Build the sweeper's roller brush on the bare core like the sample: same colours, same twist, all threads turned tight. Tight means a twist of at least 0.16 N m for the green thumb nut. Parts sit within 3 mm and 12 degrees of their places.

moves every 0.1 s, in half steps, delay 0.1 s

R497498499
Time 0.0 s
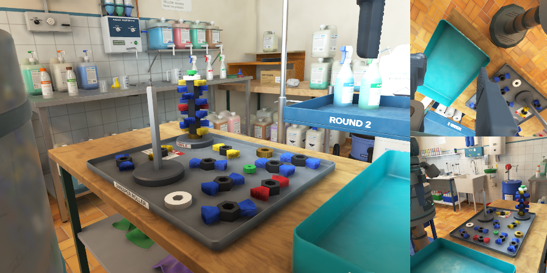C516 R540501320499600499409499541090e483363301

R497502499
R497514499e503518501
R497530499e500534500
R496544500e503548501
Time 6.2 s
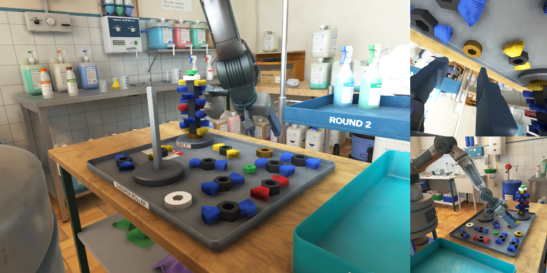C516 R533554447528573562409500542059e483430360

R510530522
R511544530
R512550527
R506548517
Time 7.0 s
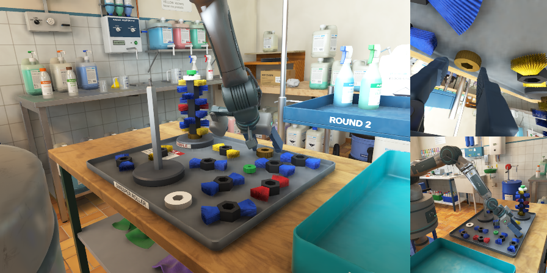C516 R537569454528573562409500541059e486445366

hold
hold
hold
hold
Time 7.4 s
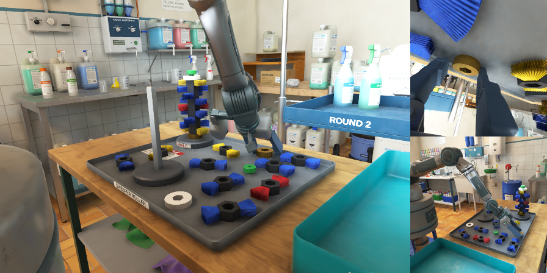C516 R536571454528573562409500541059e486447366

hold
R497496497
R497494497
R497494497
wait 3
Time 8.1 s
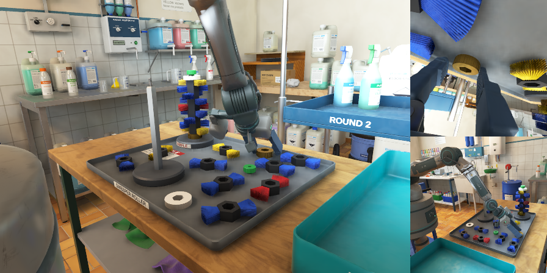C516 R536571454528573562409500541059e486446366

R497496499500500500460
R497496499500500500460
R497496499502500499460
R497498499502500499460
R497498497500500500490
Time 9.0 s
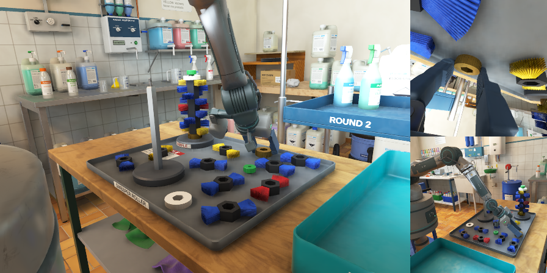C516 R536569454528573562409500541049e486446366

R483424488499498498500
R470422478499494498500
R456418471500490500500
R446416467500488500500
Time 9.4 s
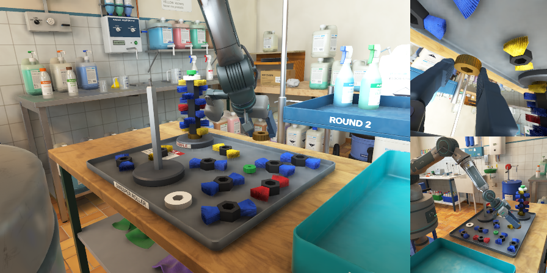C516 R532555451527573563408500539049e483433362

R440412464500488500500
R436414462500488500500
R435414462500486500500
R434416461500484500500
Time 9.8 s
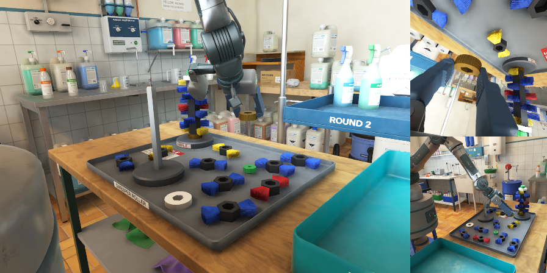C516 R521537444522573565405500531049e477415355

R433418460500484500500
R428420460500482500500
R426422461498480500500
R422426462498478500500
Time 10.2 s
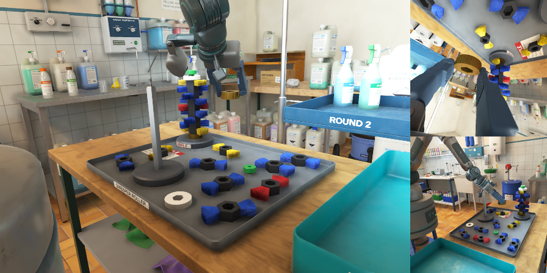C516 R507521436514573567402500520049e468400344

R418434462500476500500
R410442462500476500500
R404450463500476500500
R398460466500478500500
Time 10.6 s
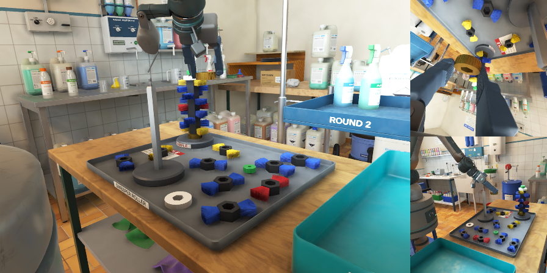C516 R490508429503573568400501504049e459388333

R396470467500478500500
R395478469500480502500
R395484474500480502500
R410490478500484500500
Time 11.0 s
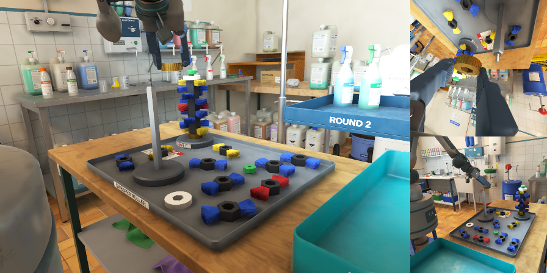C516 R469502422493573568400500490049e450382324

R431494484500488500500
R457496490500492500500
hold
R496498497
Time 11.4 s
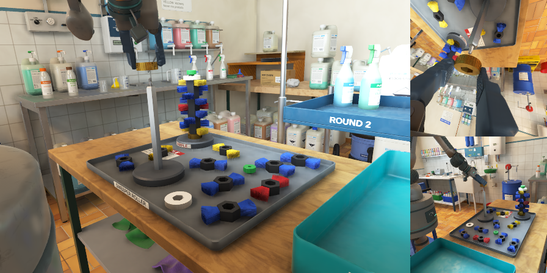C516 R457502420488573567402500483049e445379321

hold
hold
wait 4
R505516497
R509536496
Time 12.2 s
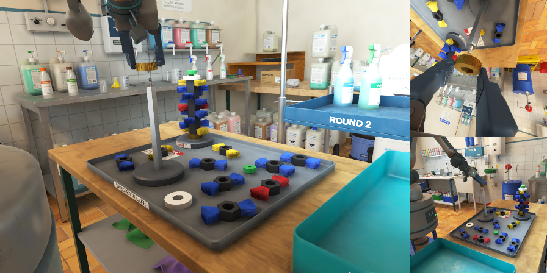C516 R457502420488573567402500482049e445379321

R509544498
R505536497
R501526496500502500500
R499520496
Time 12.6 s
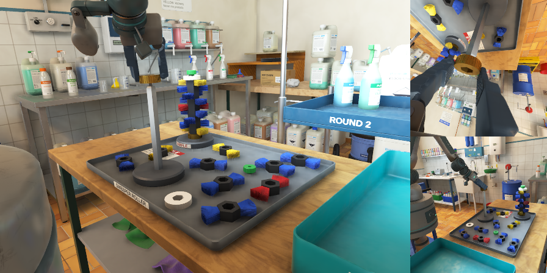C516 R458510420488573567402500482049e448383327

R499524496
R498538498
R500560500
R500576498
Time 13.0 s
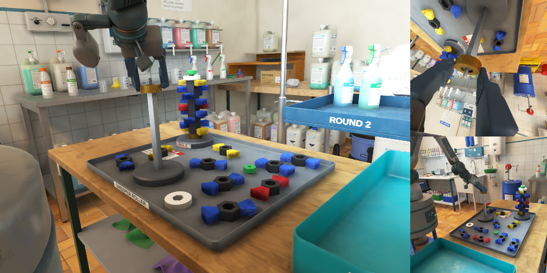C516 R458516419489573567401500483049e449386332

R498588500
R498590500
R498590500
R500592500
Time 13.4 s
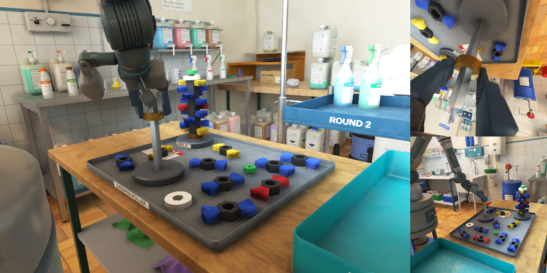C516 R458534419489573567401500483049e455396347

R500592500
R500588500
R500578500
R500564500
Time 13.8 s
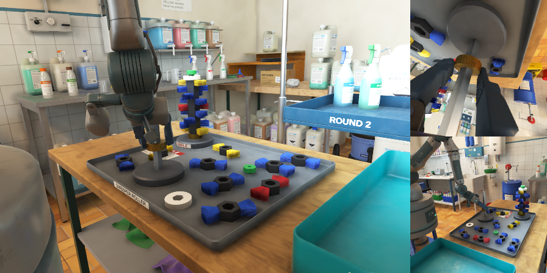C516 R458553419488573567401500483049e460412361

R500544500
R500528500
R498512500
hold
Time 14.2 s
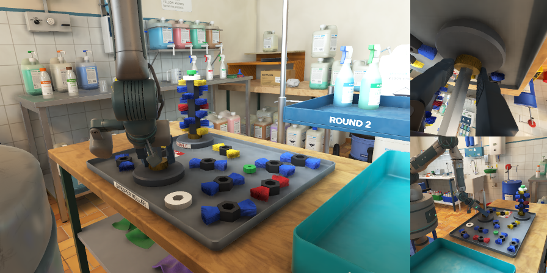C516 R458564419488573567401500483049e462422367

hold
R498500500500498500513
hold
hold
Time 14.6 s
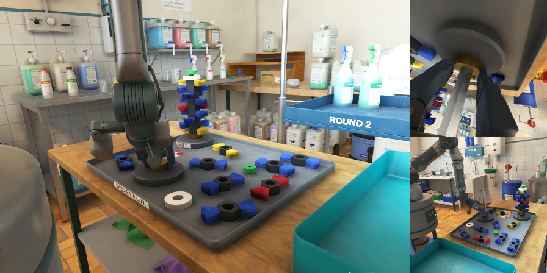C516 R458565419488573567401500483055e462423367

hold
R499486492
R497470483
R498456475
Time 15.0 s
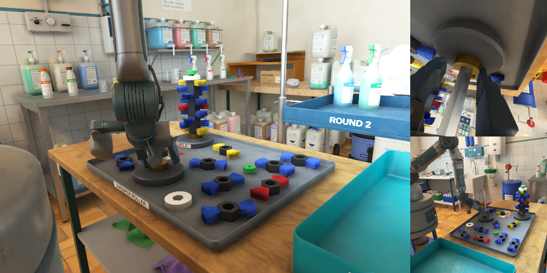C516 R458564419488573567402500483062e462422367

R501450470500496500500
R515452464500490500500
R532456459500482500500
R550460466500478500500
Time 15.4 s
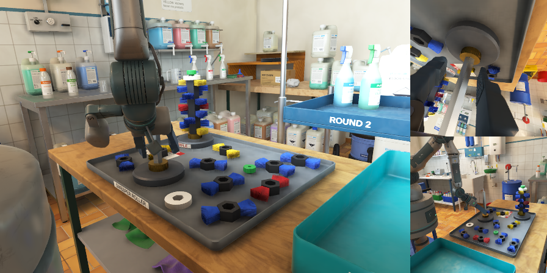C516 R460554413485573567402500478062e463413360

R561464480500478500500
R572472503500482500500
R579482529500488500500
R582492550498492499500
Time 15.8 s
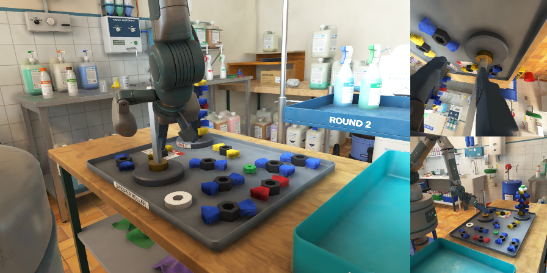C516 R473548411476573564406500465062e474408350

R577498562498494499500
R571502570500494500500
R566506575503494499500
R565510578501494498500
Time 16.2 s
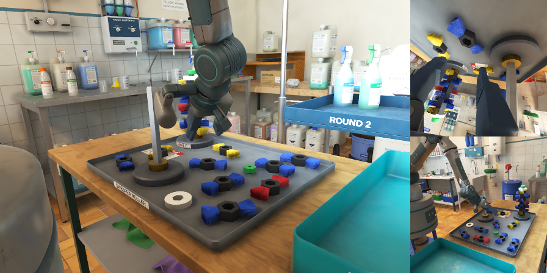C516 R489548424472573562408499460062e481414350

R561512580501496498500
R556512579501496498500
R553514576503496499500
R544512566503496499500
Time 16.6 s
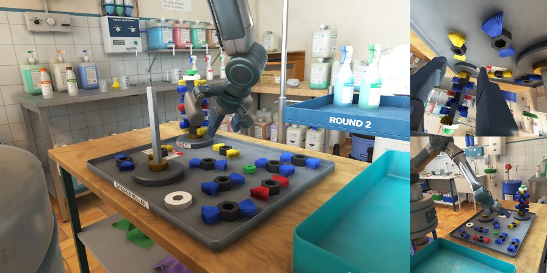C516 R502552441470573561410500456062e486425355

R531508549
R517502529
R505500512500500500500
hold
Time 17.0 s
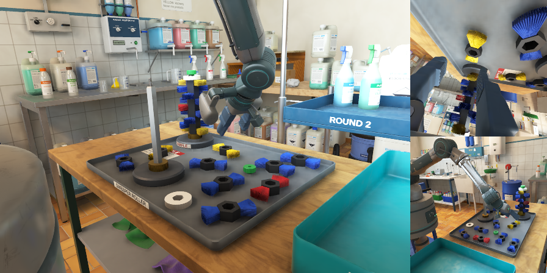C516 R509554450469573561411500455062e489435359

hold
R496496498
hold
hold
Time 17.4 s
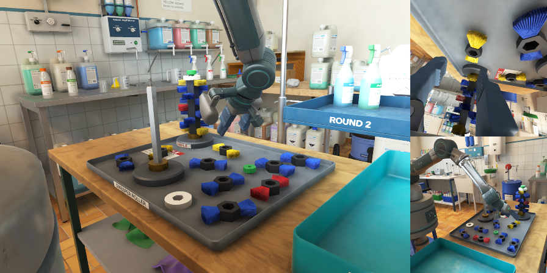C516 R509554450469573560411499454062e489436359

R496496500
hold
hold
hold
R491514509501500498493
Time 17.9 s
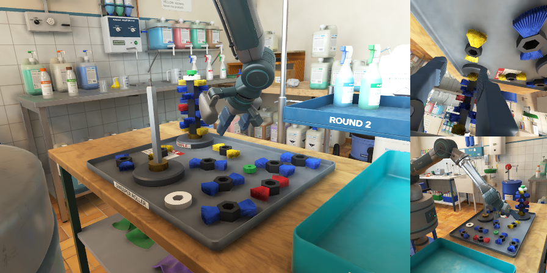C516 R508554450469573561411500455062e489436359

R485532521
R479548527500500500500
R482552526
R489548517
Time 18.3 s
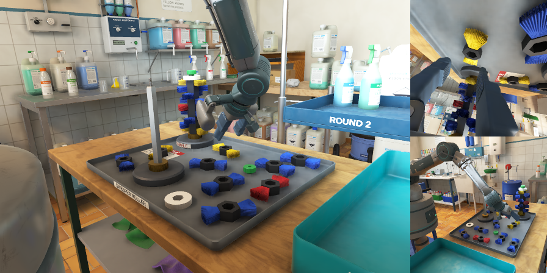C516 R506560454469573561411500454055e488441363

R495538506
R498528499
R497522496
hold
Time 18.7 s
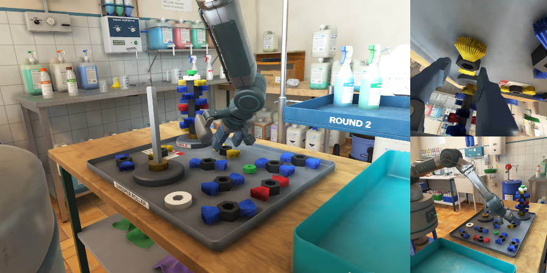C516 R505569456469573561411500454055e489449365

R499502497
hold
hold
hold
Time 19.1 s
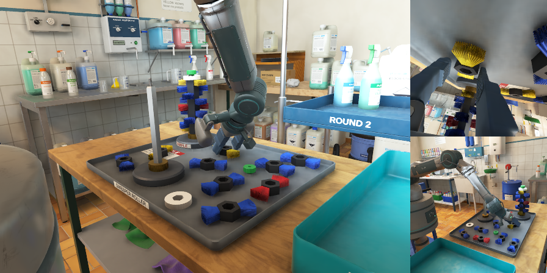C516 R505571456469573561411500455055e489451365

hold
R496496498500500500460
R496496498500500500460
R498498499500500500460
R498498499500500500490
R498484499500500500490
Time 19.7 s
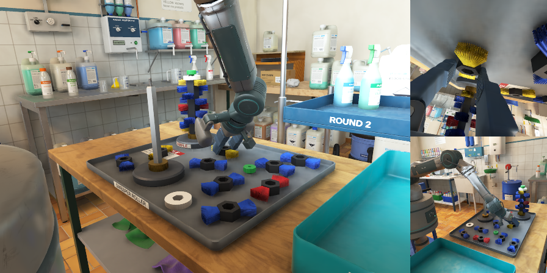C516 R505570456469573561411500455045e489451365

R498460499500500500490
R494434495
R483416485
R472406476500498500500
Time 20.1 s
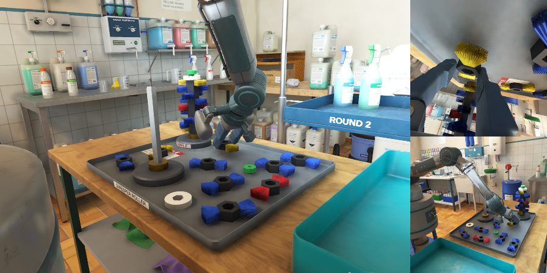C516 R505564456469573561411500455045e488445364

R464402470500496500500
R458402467500494500500
R458402464500494500500
R455402462500494500500
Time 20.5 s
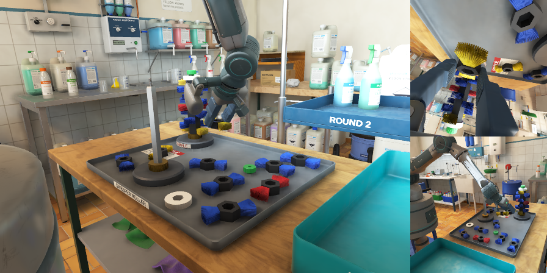C516 R499547451469573561411500454045e482426359

R453402460499494502500
R451404461499494502500
R449406459500492500500
R446410454500492500500
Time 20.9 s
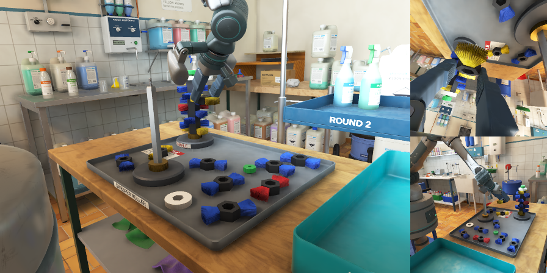C516 R489525443466573560413500451045e475408349

R441414450499492502500
R436424444499488502500
R430438439500486500500
R424456433498482499500
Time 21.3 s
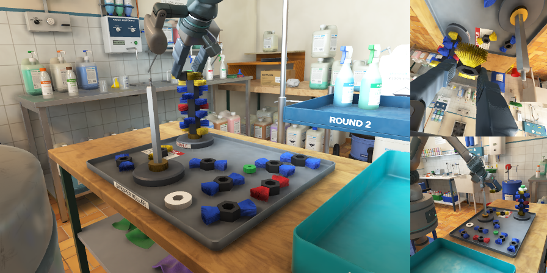C516 R478508433463573558416500446045e465394338

R420472429497478500500
R430486437499478502500
R448496450500482500500
R468500470500488500500
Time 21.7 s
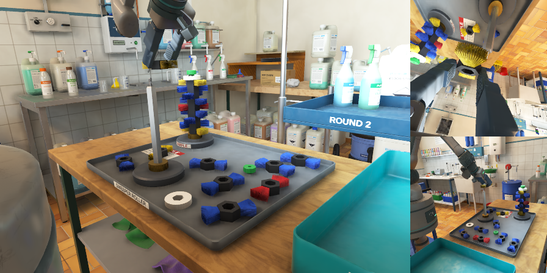C516 R463501420456573552424500435045e458386329

R484502485
R496500496
hold
hold
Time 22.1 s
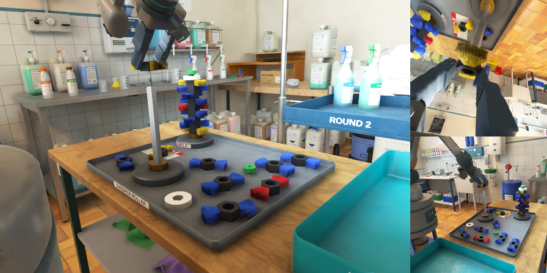C516 R459502416453573550427500431045e456385327

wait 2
R500498497
hold
R500498497
R500498497
hold
R499500499
R497516500
R499534501
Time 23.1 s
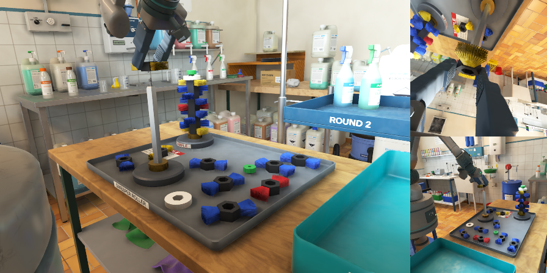C516 R459502416453573550427500431045e457385327

R499542501
R497536500
R497526497
R499520496500500500500
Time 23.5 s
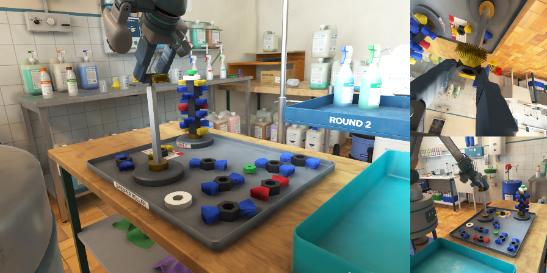C516 R459510417453573549427500431045e459388332

R500522497
R499532499
R499550501
R500568500
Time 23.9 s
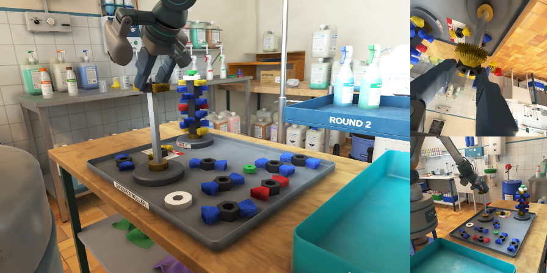C516 R459515416453573549427500431045e461391336

R500580500
R500586500
R500586500
R500586500
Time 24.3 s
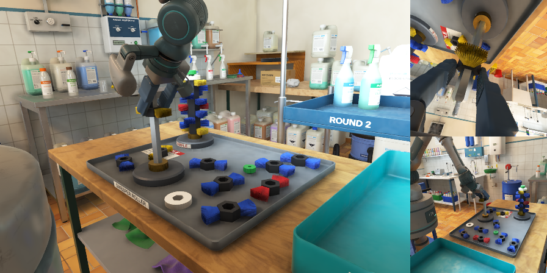C516 R459531416453573550427500431045e467400345

R500586500
R499586501
R499574501
R500560500
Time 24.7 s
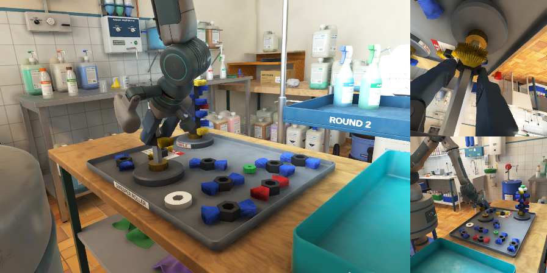C516 R459550416453573550427500431045e473413355

R500540500
R500526500
R499510501
hold
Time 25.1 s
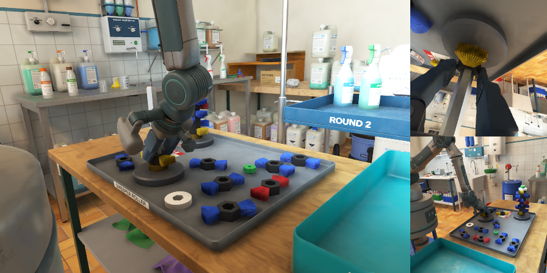C516 R459560416453573549427500431045e475421360

hold
R499500501500500500513
hold
hold
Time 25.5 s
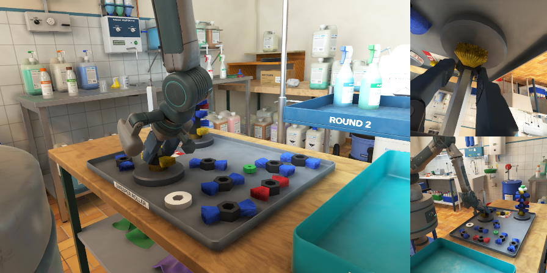C516 R459560416453573549427499431056e475422360

hold
R501486496
R505468486
R512454478
